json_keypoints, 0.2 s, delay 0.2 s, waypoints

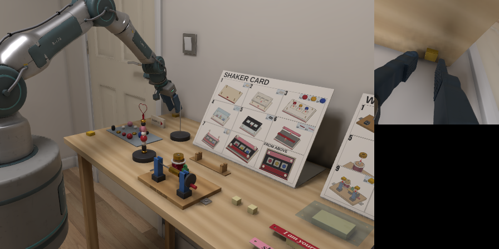R 682 463 845, 43 26 -86, -43 90 6, 35. Base. Camera 177 -872 1245, 38 87 -32, 92 -40 2
{"arm": {"points": [629.5, 431.3, 948.5, 693.5, 438.1, 843.5, 669.8, 487.6, 846.7]}, "base": [0.0, 0.0, 0.000]}

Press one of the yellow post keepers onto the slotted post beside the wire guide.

{"arm": {"points": [643.4, 438.0, 919.6, 707.7, 445.0, 814.8, 684.0, 494.4, 818.0]}, "base": [0.2, 0.1, 0.000]}
